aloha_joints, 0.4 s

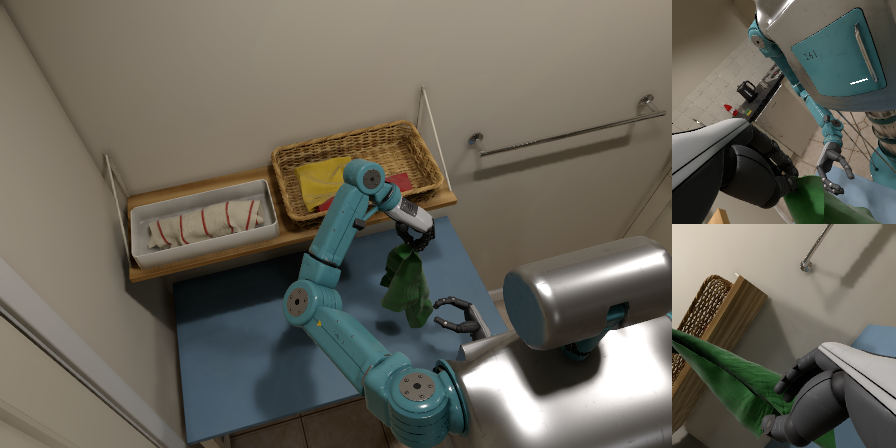R joints -6 16 -49 90 45 32 57, 347 25 206, 39 91 16, 92 -40 0, 28, tips 15 26 124, 21 69 125, 4 69 125. L joints 71 26 -44 90 107 -103 -53, 410 92 449, -4 -7 -100, 47 88 -9, 0, tips 15 -45 122, 22 -54 125, 3 -52 123. Torso joints 449. Base. Camera -190 410 1386, 60 -14 -79, -27 -96 -3
[1.245, 0.449, -0.773, 1.563, 1.859, -1.789, -0.917, 0.00, 0.015, -0.045, 0.122, 0.022, -0.054, 0.125, 0.003, -0.052, 0.123, -0.107, 0.279, -0.863, 1.565, 0.784, 0.563, 0.990, 0.29, 0.015, 0.026, 0.124, 0.021, 0.069, 0.125, 0.004, 0.069, 0.125, 0.449, 0.000, 0.000, 0.000]

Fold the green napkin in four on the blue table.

[1.246, 0.448, -0.774, 1.562, 1.859, -1.789, -0.917, 0.00, 0.020, -0.075, 0.105, 0.019, -0.031, 0.113, 0.004, -0.044, 0.119, -0.133, 0.158, -0.837, 1.512, 0.778, 0.593, 0.906, 0.29, 0.015, 0.025, 0.124, 0.021, 0.068, 0.125, 0.004, 0.069, 0.125, 0.449, 0.000, 0.000, 0.000]
